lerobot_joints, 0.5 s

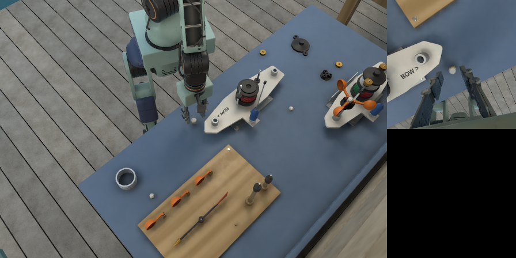R joints -21 14 -20 142 12 25 -19, 324 11 61, 0 0 -100, 17 -99 0, 46. Torso joints 379. Base. Camera 852 -168 1004, -45 15 -88, 31 95 0
{"j1.pos": -20.7, "j2.pos": 14.4, "j3.pos": -19.9, "j4.pos": 141.7, "j5.pos": 12.0, "j6.pos": 25.3, "j7.pos": -19.2, "grip.pos": 34, "t1.pos": 378.6, "forward.pos": 0.0, "left.pos": 0.0, "turn_left.pos": 0.0}

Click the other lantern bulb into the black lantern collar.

{"j1.pos": -17.5, "j2.pos": 18.7, "j3.pos": -17.0, "j4.pos": 142.0, "j5.pos": 15.8, "j6.pos": 20.8, "j7.pos": -23.1, "grip.pos": 23, "t1.pos": 378.5, "forward.pos": 0.0, "left.pos": 0.0, "turn_left.pos": 0.0}
